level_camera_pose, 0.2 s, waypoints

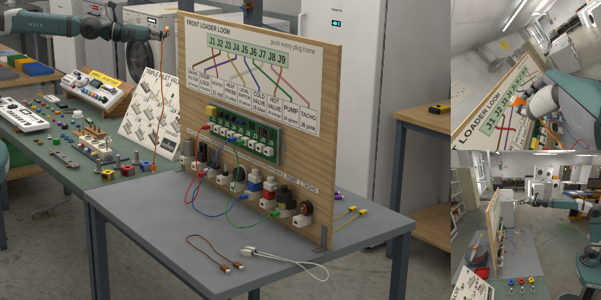R -209 385 2270, 77 18 61, 61 5 -79, 5, tips 16 33 124, 17 60 125, 7 45 63. Base. Camera 995, 0 33 94, 100 1 0
R448596817577518561561505421005t500500500i500500500m500500500 B500500500

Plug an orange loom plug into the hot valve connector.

R448596817577518561561505421000t501517494i502482493 B499500451
